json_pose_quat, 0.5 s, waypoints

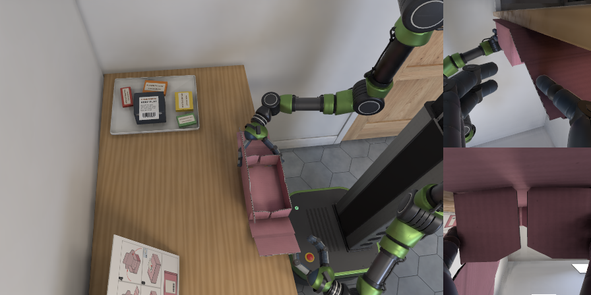R 459 -106 46, 3 92 -40, -100 1 -4, 126, tips 0 -73 144, 12 86 140, -12 87 140. L 368 212 43, 27 -96 7, 95 27 12, 45, tips 0 32 146, 12 -31 147, -12 -31 146. Base. Camera 720 470 1123, -10 -52 -85, -99 13 4
{"right": {"position": [0.459, -0.106, 0.046], "rotation": [0.402, -0.597, 0.587, 0.371], "gripper": 0.126, "thumb": [0.000, -0.073, 0.144], "index": [0.012, 0.086, 0.140], "middle": [-0.012, 0.087, 0.140]}, "left": {"position": [0.368, 0.212, 0.043], "rotation": [0.606, 0.445, 0.519, -0.407], "gripper": 0.045, "thumb": [0.000, 0.032, 0.146], "index": [0.012, -0.031, 0.147], "middle": [-0.012, -0.031, 0.146]}, "base": [0.000, 0.000, 0.000]}

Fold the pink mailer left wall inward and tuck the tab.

{"right": {"position": [0.458, -0.105, 0.044], "rotation": [0.398, -0.597, 0.590, 0.371], "thumb": [0.000, -0.052, 0.149], "index": [0.012, 0.072, 0.147], "middle": [-0.012, 0.071, 0.147]}, "left": {"position": [0.378, 0.200, 0.077], "rotation": [0.520, 0.596, 0.468, -0.394], "gripper": 0.046, "thumb": [0.000, 0.033, 0.145]}}
